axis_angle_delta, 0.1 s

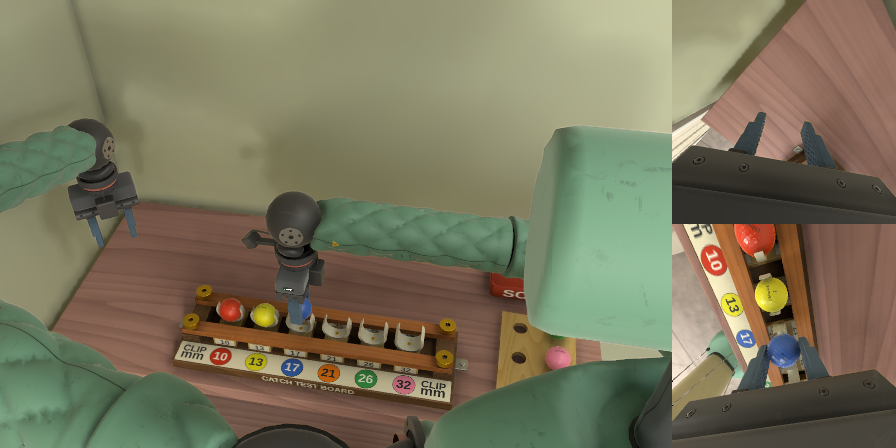R 658 247 96, 0 0 -100, 97 -26 0, 41. L 827 588 140, 0 0 -100, 33 -94 0, 50. Base. Camera -148 223 1022, 74 -4 -67, -6 -100 -1

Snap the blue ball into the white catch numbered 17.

right position: 0.0 0.0 -0.7; gripper: 3.3
base: 0.0 0.0 0.0
